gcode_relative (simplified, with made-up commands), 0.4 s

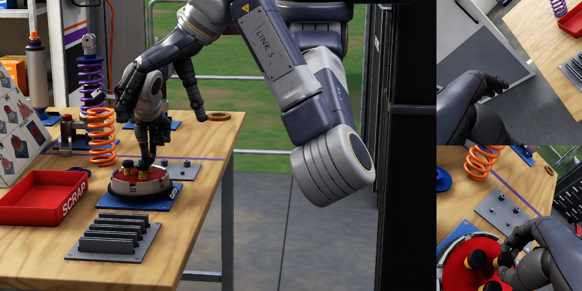R 463 -136 88, 0 0 -100, 9 -100 0, 16, tips 14 31 124, 24 62 125, 6 63 124, -10 40 61, -21 39 56. L 305 369 328, 0 0 -100, -100 0 0, 96, tips 15 12 123, 21 -106 124, 4 -106 125, -13 -107 122, -28 -104 102. Base. Camera 61 1433 603, 14 -95 -29, -99 -15 -1

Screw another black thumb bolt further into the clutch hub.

T1 G91 G1 X0.1 Y0.6 Z0.4 A-0.4 B-0.1 C-1.1 S22.3
T1 M100 (thumb) -3.4 -22.6 6.2
T1 M100 (index) 1.1 13.6 3.2
T1 M100 (middle) 0.1 12.8 3.6
T1 M100 (ring) 0.0 -0.1 2.6
T1 M100 (little) -0.6 0.0 1.3
